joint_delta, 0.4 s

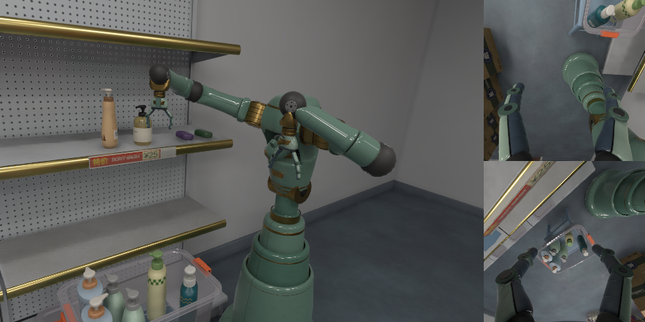R joints 116 52 -92 86 102 -105 -109, 434 -245 1076, 0 0 -100, -82 57 1, 60, tips 0 -36 97, 0 36 97. L joints 89 65 -57 120 -78 115 -33, 328 231 1049, 0 0 -100, 0 -100 0, 83, tips 0 50 96, 0 -49 97. Torso joints 346. Camera 981 765 1325, -65 -70 -30, -75 66 9

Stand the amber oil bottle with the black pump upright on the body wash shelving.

R507481489516515514534499i500500500 L501500501500501501501500 T499
